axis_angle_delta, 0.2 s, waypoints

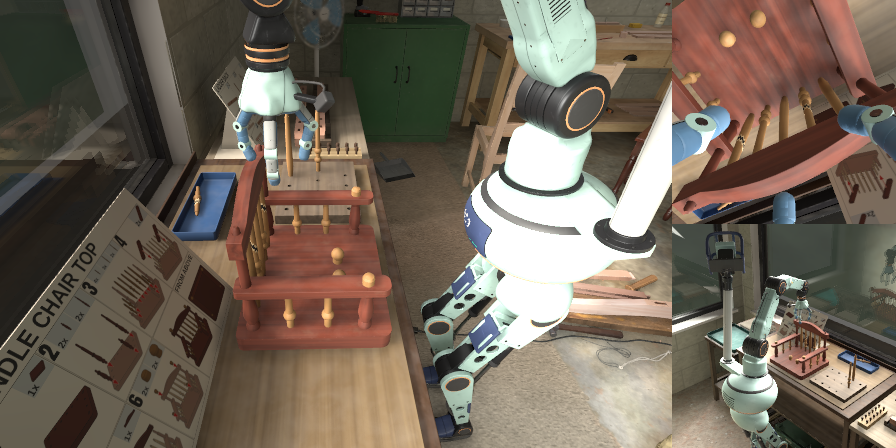R 515 147 337, 1 -2 -100, 85 52 0, 85, tips 0 -50 146, 44 25 147, -44 25 146. Base. Camera 439 707 633, -3 -79 -61, -100 3 1

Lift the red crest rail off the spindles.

position: 3.0 -1.8 1.4; rotation: 0.02 0.03 1.00 14.0; gripper: 8.5; thumb: 0.0 -0.1 0.0; index: 0.0 0.0 0.0; middle: 0.0 0.0 0.0
base: 0.0 0.0 0.0
